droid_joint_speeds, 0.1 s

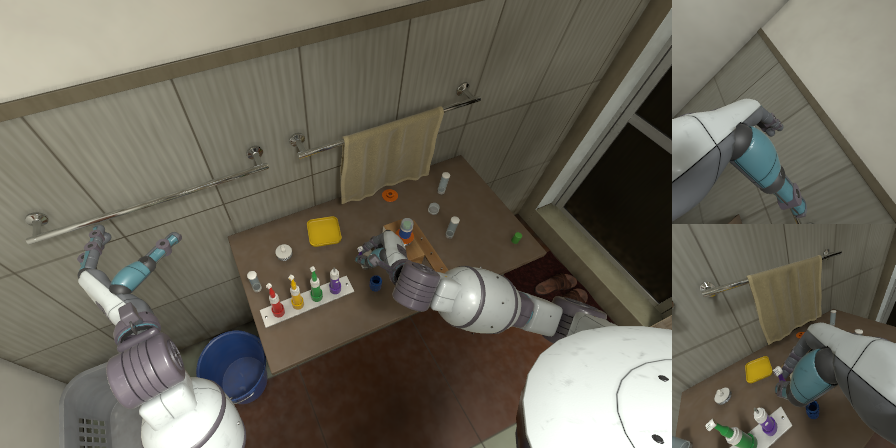R joints 43 30 -48 129 -7 -95 116, 629 -48 211, 49 44 -75, 64 -76 -3, 0, tips 21 44 153, 25 70 155, 9 55 79. L joints 35 20 23 132 24 -68 88, 680 407 524, 85 -52 -10, -51 -86 3, 119, tips 21 13 152, 30 -130 154, 6 -130 154. Torso joints 506. Base. Camera 176 224 1106, 53 -23 -82, -42 -91 -2

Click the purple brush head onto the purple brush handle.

[0.14, -0.33, -0.18, -0.29, -0.15, -0.06, 0.06, 1.00, 0.000, 0.000, 0.000, 0.000, 0.000, 0.000, 0.000, 0.000, 0.000, -0.02, -0.01, 0.00, 0.01, -0.01, 0.00, 0.00, 0.00, 0.000, 0.000, 0.000, 0.000, 0.000, 0.000, 0.000, 0.000, 0.000, 0.004, 0.000, 0.000, 0.00]
